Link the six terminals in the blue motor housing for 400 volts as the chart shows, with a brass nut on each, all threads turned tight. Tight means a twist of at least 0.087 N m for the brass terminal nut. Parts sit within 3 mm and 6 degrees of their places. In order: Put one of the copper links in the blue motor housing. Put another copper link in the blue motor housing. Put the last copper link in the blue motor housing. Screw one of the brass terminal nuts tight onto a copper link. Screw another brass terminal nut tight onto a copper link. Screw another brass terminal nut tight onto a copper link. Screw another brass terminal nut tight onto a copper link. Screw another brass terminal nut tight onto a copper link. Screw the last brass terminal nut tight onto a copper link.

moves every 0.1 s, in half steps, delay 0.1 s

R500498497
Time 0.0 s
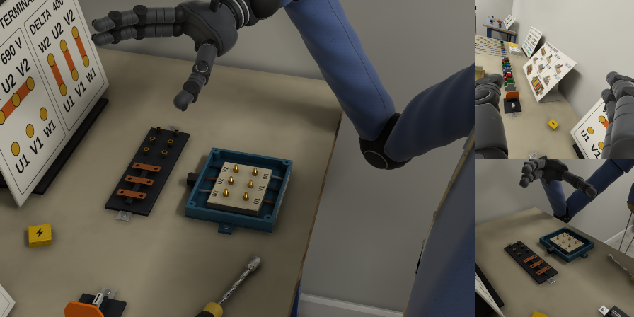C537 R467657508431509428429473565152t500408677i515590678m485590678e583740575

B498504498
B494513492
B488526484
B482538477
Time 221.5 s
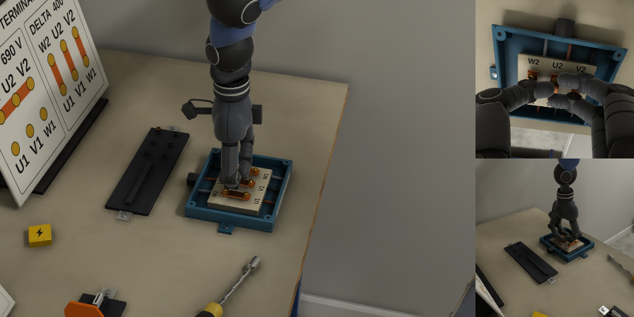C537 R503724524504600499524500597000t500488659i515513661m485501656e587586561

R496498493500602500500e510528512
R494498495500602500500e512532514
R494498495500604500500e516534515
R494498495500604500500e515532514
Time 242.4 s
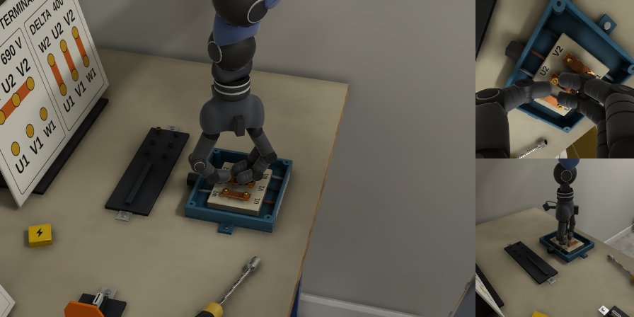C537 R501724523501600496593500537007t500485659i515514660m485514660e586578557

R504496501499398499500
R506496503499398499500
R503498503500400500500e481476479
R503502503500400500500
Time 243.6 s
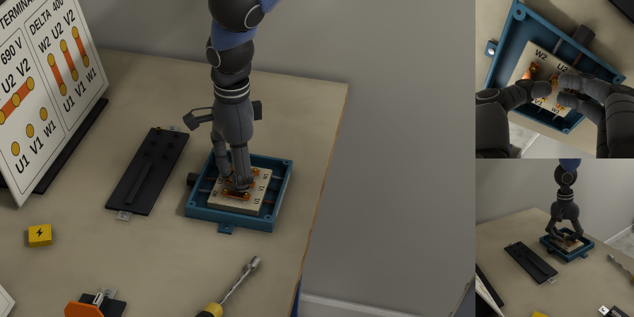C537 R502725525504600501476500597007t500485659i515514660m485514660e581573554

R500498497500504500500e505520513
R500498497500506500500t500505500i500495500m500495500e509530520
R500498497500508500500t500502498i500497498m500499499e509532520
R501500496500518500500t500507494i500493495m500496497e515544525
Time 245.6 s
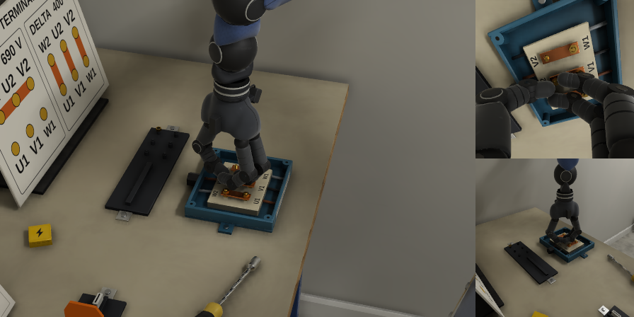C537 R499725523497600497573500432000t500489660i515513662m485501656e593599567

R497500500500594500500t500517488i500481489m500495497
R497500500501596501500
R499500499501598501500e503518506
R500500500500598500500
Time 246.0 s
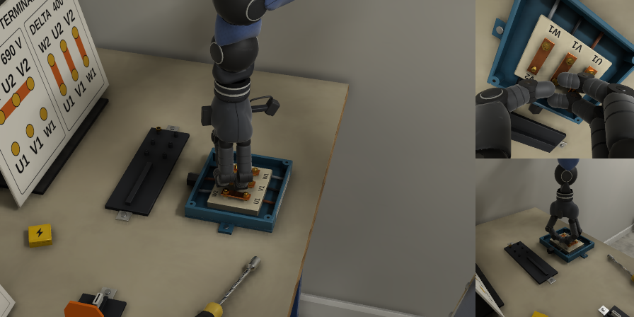C537 R499725525495600500514500401000t500489660i515513662m485501656e594603568

R500500500500596500500
R500500500500596500500e497516503
R500500500503598500500
R501500499503598500500
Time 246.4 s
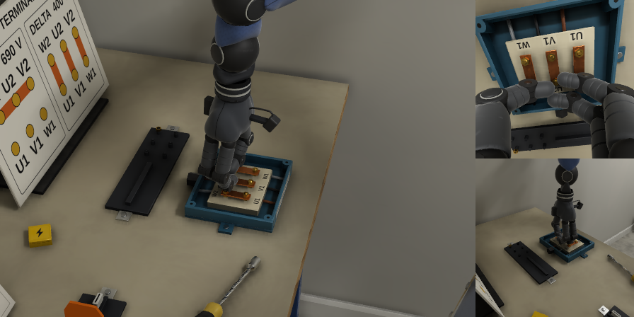C537 R499725526496600502447499415000t500489660i515513662m485501656e594605569

R501500499501598501500e492518500
R501500499500596500500
R503500497500598500500e492516500
R503500497500596500500
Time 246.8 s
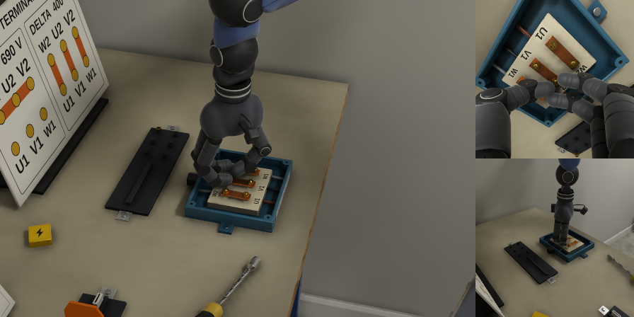C537 R500725526499600504405500470000t500489660i515513662m485501656e593608569

R501500496500596500500e496514502
R501500496501594499500e493498499
R501500496503584500500e486464489
R500500494503572500500e484436482
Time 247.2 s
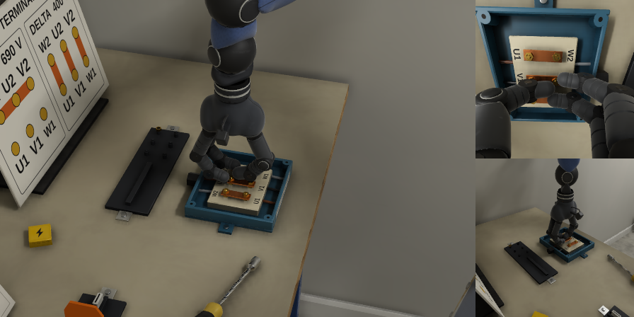C537 R502725526502600504407500537000t500488660i515513662m485500656e592609569

R500500497500546500500e488448483
R497500497500520500500
hold
hold
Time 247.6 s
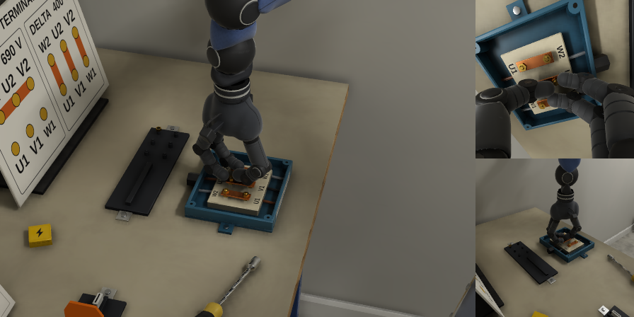C537 R502725526503600504421500561000t500489660i515513662m485500656e590600567

R497498497t500515490i500484491m500496497
R497496497500492500500t500506496i500493497m500498499
R496494499500462500500t500499500i500501500m500501500
R494490500500428500500t500498500i500502500m500502500e501484496
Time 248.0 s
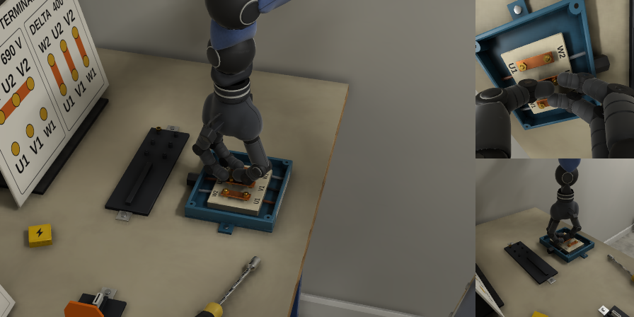C537 R502725526502600504418500557000t500488660i515512662m485501657e590599566

R494490500500406500500t500497500i500504500m500503500e498478493
R494492497500402500500t500496499i500505500m500505500e501482496
R494496497500402500500i500502499m500509502e503488497
R494498497500402500500t500499499i500499499m500509503
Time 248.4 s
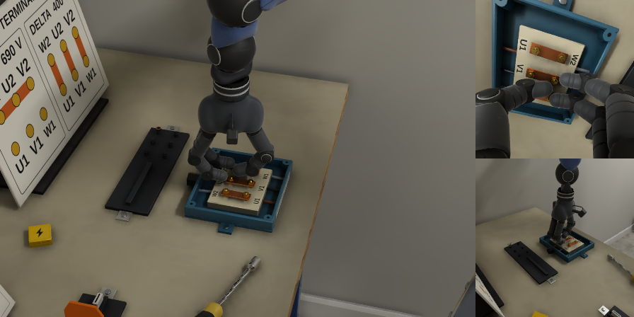C537 R500724526500600504400500495003t500484660i515516662m485504656e590595565

R496498496500402500500i500498499m500507503e507486498
R497498494500402500500i500498499m500504502
R496498493500400500500m500503501e501486496
R496498493500400500500e503488497
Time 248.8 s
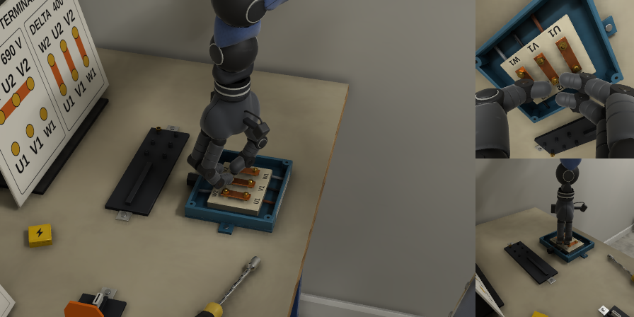C537 R499724526497600503427500431007t500484659i515515661m485513660e590592564

R497496492500400500500e501488496
R500496492500402500500e501490496
R500496492500402500500
R501498493499402499500e501484496
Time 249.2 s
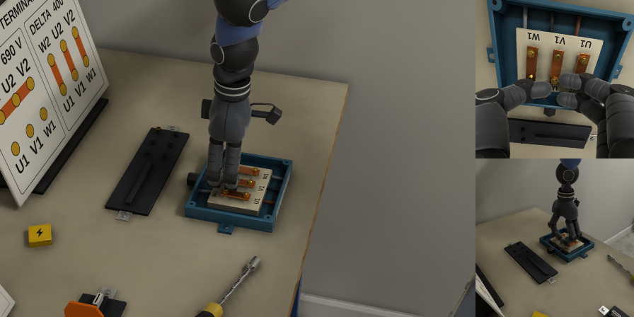C537 R499724524496600501491501400008t500484659i515514660m485514660e590589563

R500498492499402499500
R501498493500402500500e498480493
R503496491499400501500
R505496494500400500500e494484492
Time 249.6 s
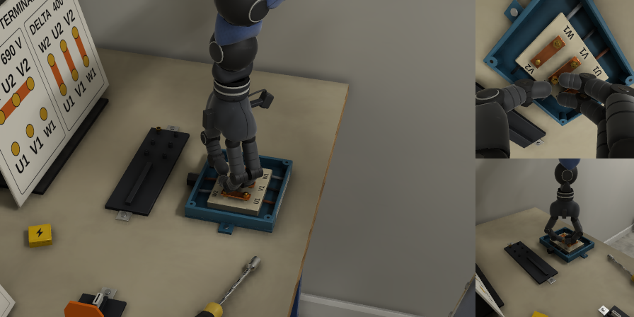C537 R499724523496600498558500419008t500484659i515514660m485514660e589585561

R505498494500402500500e491480489
R506498497500402500500e488476486
R507496496500402500500
R508496497500400500500e488478486
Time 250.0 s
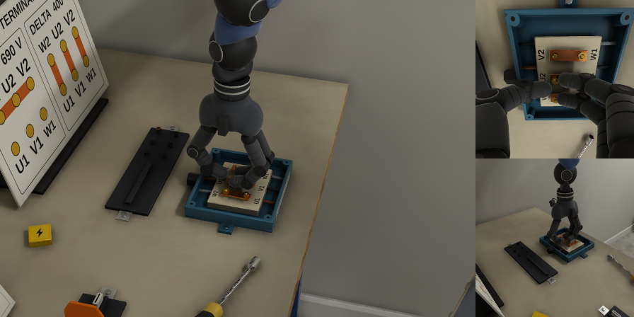C537 R500724523499600496597500476008t500484659i515514660m485514660e588579559

R506496497500398500500e484476482
R506496500499398499500
R506498500499398499500e478474479
R504498501500396500500
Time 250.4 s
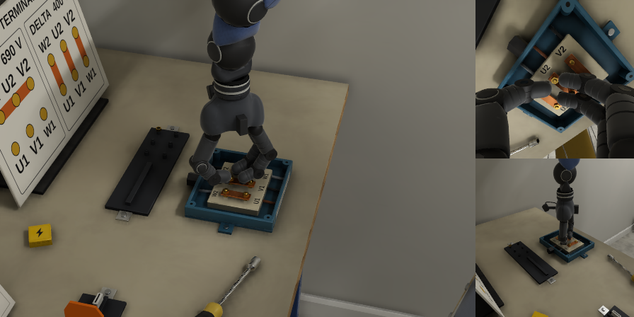C537 R502724523502600496588500547008t500484659i515514660m485514660e584574555

R504500501500396500500
R506502503500398500500
R503502503500412500500e497506503
R501502501500430500500e511542527
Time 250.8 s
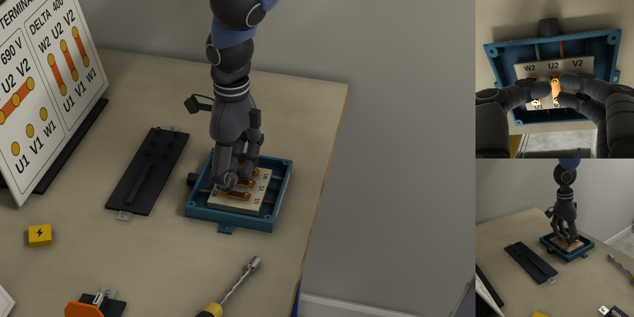C537 R502725524504600499533500594008t500484659i515514660m485514660e580568550

R501504501500458500500e514544529
R501500501500482500500
R500496497
hold
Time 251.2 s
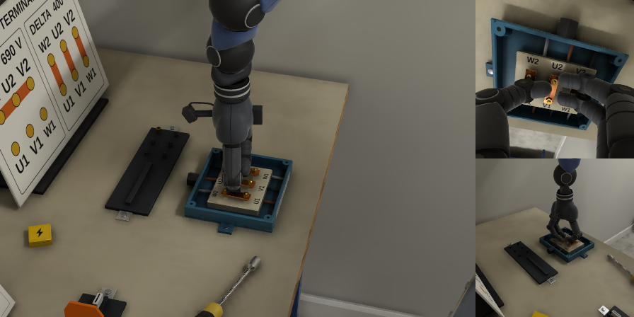C537 R503725525504600500507500600008t500484659i515514660m485514660e582574554

hold
hold
R500498497500502500500t500506500i500495500m500495500e505516510
R500498497500504500500e508526515
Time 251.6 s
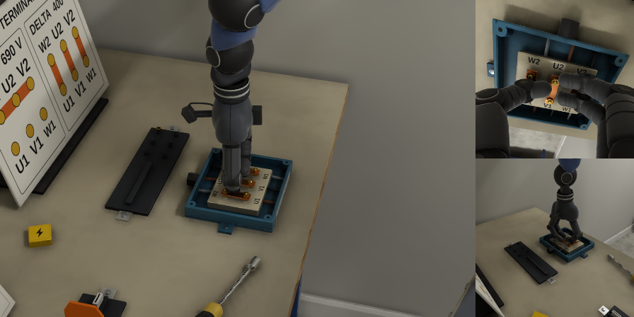C537 R502725524504600500508500600007t500484659i515514660m485514660e582574554

R498498496500508500500i500495500m500495500e512528519
R501498496500512500500t500500499i500499499m500500499e511536521
R500500494500528500500t500506495i500494496m500497498e515544525
R500500494500550500500t500511491i500489493m500493495
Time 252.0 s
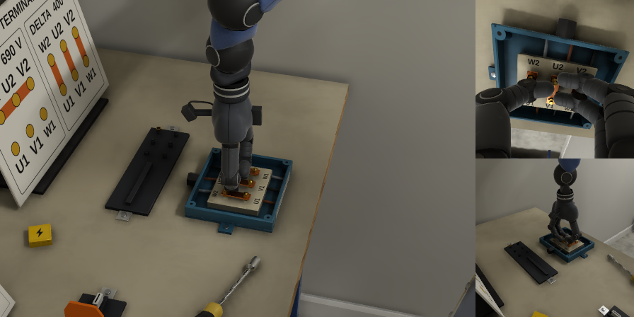C537 R502725524504600499515500599001t500487660i515512661m485510660e584578557

R498498493501574499500t500514491i500487493m500491495
R497498492501590499500t500515490i500486492m500492495
R497500492500600500500m500496498
R497500494500602500500t500515490i500483491m500495499e519536521
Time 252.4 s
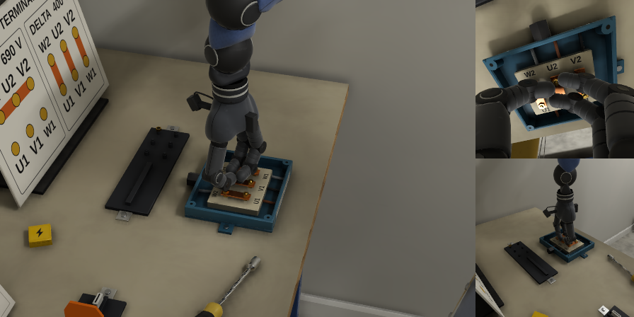C537 R502725523504600498565499576000t500489659i515514661m485502655e586585561

R497500494500602500500
R497500494500600500500e516528515
R497500494501600501500
R496500496500602500500
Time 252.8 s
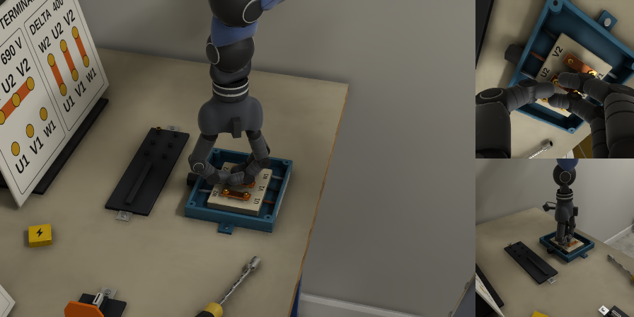C537 R500725523501600496599500514000t500489659i515513661m485501656e590591564

R496500496500602500500t500516489i500482490m500496497e515528514
R497500497500602500500
R497500497500602500500
R497502497500602500500e507526510
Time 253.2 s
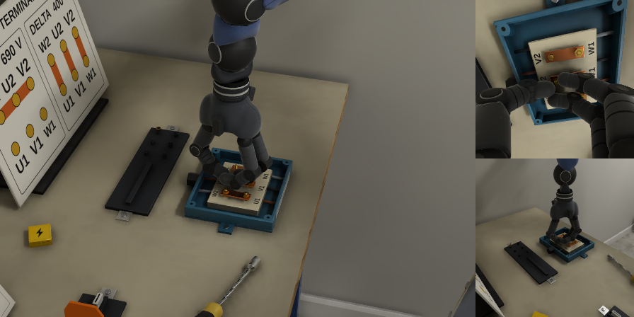C537 R499725523498600496583500444000t500489660i515513662m485501656e592596566

R497500497501602501500
R499500499501600501500
R499500499500600500500e503522506
R499500499500602500500
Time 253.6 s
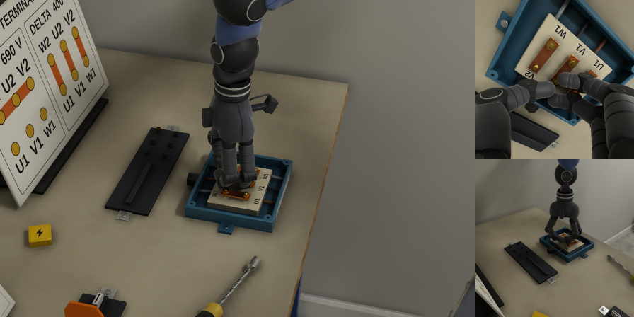C537 R499725524496600499524500403000t500489660i515513662m485501656e594600568

R499500499501602501500e497518503
R499500499501602501500
R501500499500600500500
R501502499500602500500e494518503
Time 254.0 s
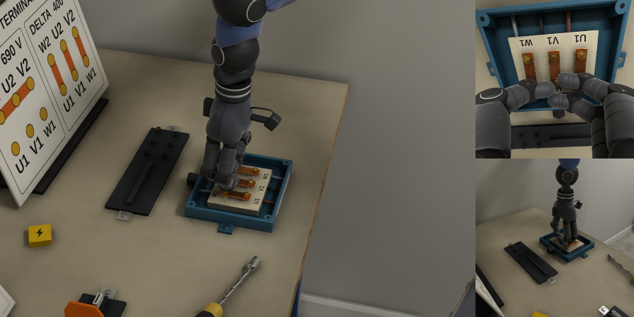C537 R499725526496600502453500412000t500488660i515513662m485501656e594603569

R501502499501600499500
R501500496503598500500
R501500496503598500500e490506499
R503502494500596500500e487478491
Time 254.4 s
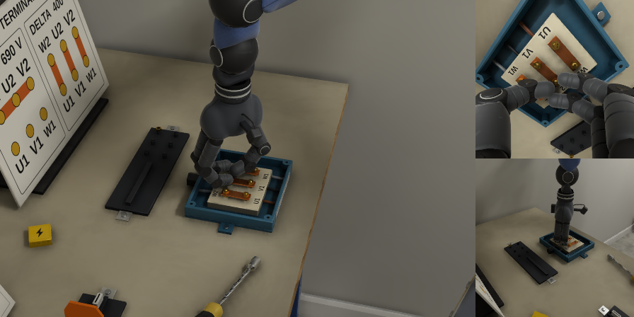C537 R500725526498600504407500464000t500489660i515513662m485501656e593607569

R503502494500592500500e486474489
R500500494500580500500e488484492
R500500494501570499500
R500500494503554500500e491486495
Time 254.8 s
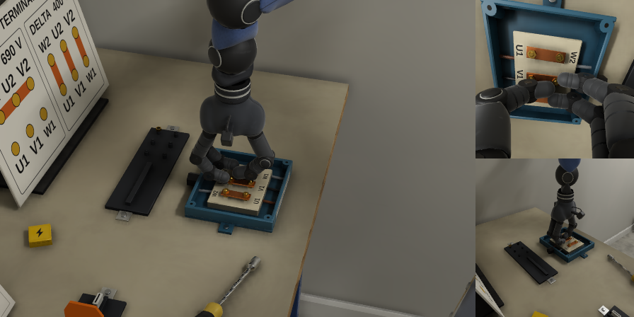C537 R501725526501600504403500525000t500489660i515513662m485501656e591602568

R497500494501538501500e490472490
R497500494500520500500
R496500496500508500500
hold
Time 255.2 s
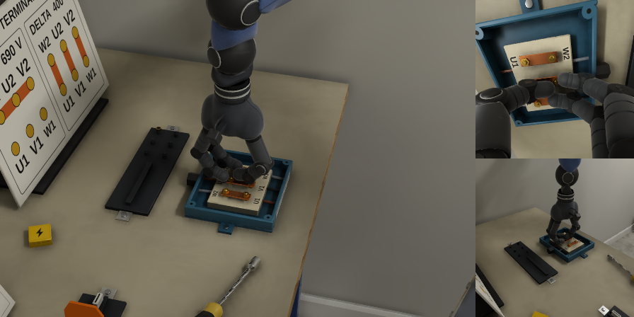C537 R502725526502600504411500547000t500489660i515513662m485501656e589598566

hold
R497500497497500503500t500509495i500490495m500498499
R494496500493496504500t500499500i500499500m500499500
R486490509494474503500t500498500i500501500m500502500e516496504
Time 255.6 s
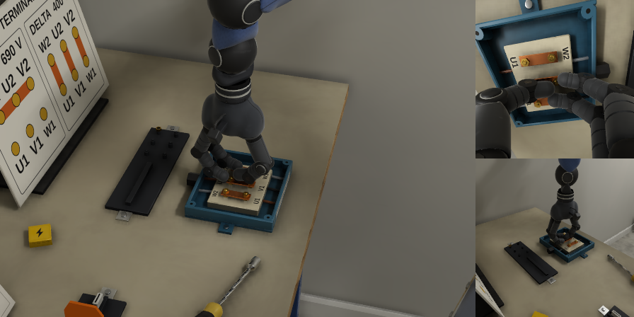C537 R502725526501600502411500547000t500488660i515513662m485501656e590598566

R475482518496448502500t500497500i500504500m500503500e497486494
R465478528500426500500t500498499i500506500m500505500e487478490
R459480535500414500500t500498497i500507500m500511502e481478488
R457484542500410500500t500497498i500502499m500512502e477478487
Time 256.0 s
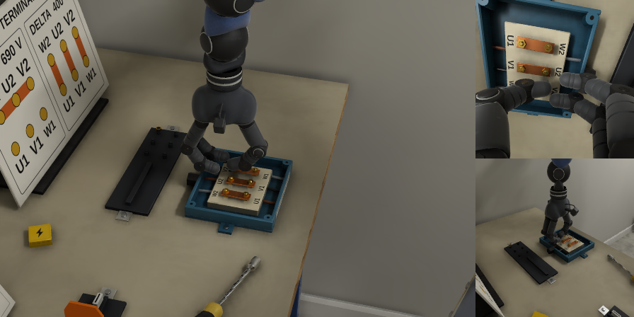C537 R497723530500600500400500509004t500484660i515516662m485504656e591596566

R455488545500410500500m500510503e477478487
R455490548501412501500m500506502e471480484
R453492547501412501500i500499499e462468476
R453492547500412500500e458466472
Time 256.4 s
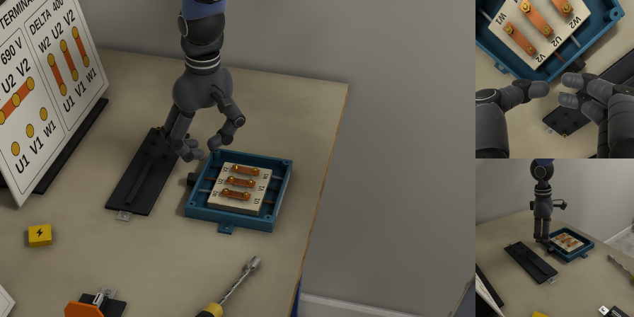C537 R487721541500600500415500447013t500481659i515518661m485516659e585591562

R451492547500412500500e457474473
R452496548501410501500e457484476
R451496550501408501500e453486475
R453498550501406501500e450488472
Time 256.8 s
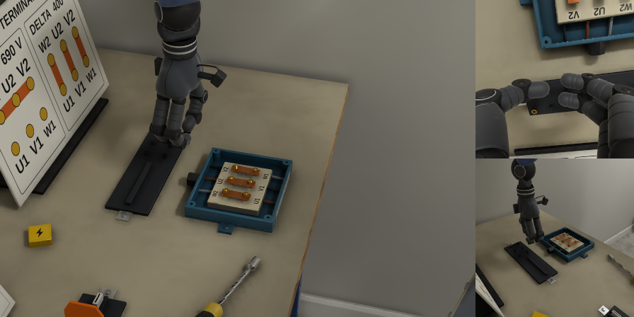C537 R477720551500600500464500407013t500481659i515517660m485516660e576584556

R452500548501406501500e447490469
R455502545501404501500e445492468
R460506539500404500500e447492466
R468508531501408501500e452496469
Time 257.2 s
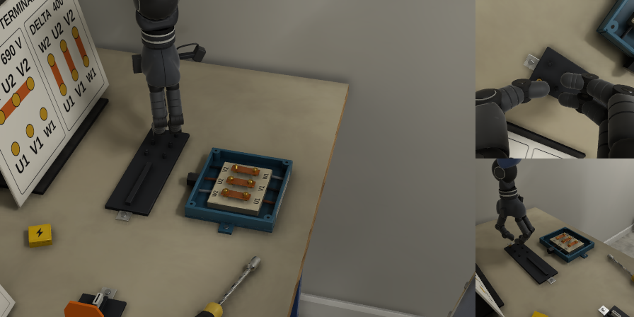C537 R467721561500600500532500405013t500481659i515517660m485516660e565581550

R482508519501428501500e471506484
R493504507501452501500e492518503
R500502500501476501500e500520511
hold
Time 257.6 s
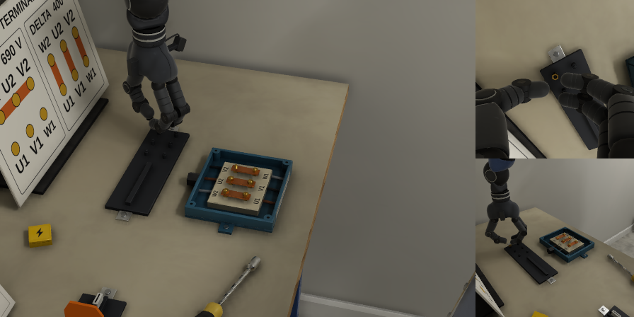C537 R464723565500600500571500429013t500481659i515517660m485516660e560580546

hold
hold
hold
hold
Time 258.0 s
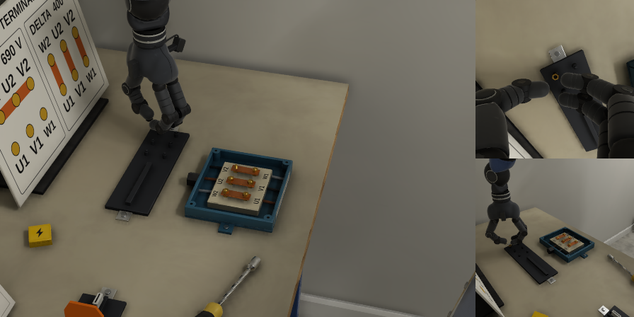C537 R463723565500600501572501430013t500481659i515517660m485516660e560581547

hold
R500494497
hold
R500496497
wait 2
R500504497
